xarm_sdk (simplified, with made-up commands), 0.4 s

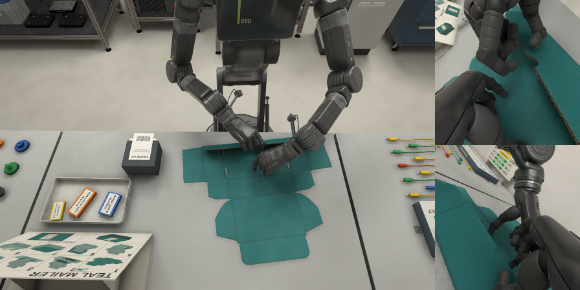R 414 -22 903, 29 31 -91, 62 66 42, 24, tips 16 20 105, 16 75 107, 6 43 74, -10 40 66, -21 40 60. L 478 25 867, 1 -1 -100, -14 99 -1, 52, tips 15 0 124, 14 -91 126, 6 -44 66, -10 -42 59, -21 -41 53. Base. Camera 897 -156 1740, -51 0 -86, 3 100 -2
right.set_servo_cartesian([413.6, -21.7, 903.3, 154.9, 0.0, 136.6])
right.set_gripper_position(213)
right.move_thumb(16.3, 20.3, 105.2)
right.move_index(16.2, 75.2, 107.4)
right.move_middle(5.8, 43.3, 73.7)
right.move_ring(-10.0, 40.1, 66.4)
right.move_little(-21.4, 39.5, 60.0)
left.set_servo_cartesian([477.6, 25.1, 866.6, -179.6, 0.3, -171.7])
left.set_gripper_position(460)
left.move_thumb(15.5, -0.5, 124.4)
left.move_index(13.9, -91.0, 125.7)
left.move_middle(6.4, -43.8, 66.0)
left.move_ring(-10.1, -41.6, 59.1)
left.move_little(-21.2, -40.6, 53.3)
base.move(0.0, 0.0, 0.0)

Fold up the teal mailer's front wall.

right.set_servo_cartesian([374.0, -24.8, 919.8, 144.9, 0.1, 146.6])
right.set_gripper_position(211)
right.move_thumb(14.8, 20.6, 105.4)
right.move_index(15.7, 75.2, 107.3)
right.move_middle(5.8, 43.4, 73.8)
right.move_ring(-10.1, 40.1, 66.7)
right.move_little(-21.2, 39.5, 60.0)
left.set_servo_cartesian([474.3, 28.1, 852.7, -180.2, -0.1, -172.0])
left.set_gripper_position(441)
left.move_thumb(15.5, -2.9, 124.4)
left.move_index(14.9, -90.5, 125.9)
left.move_middle(6.4, -43.6, 70.4)
left.move_ring(-10.0, -40.6, 63.1)
left.move_little(-21.3, -39.5, 56.8)
base.move(-0.2, -0.1, 0.0)
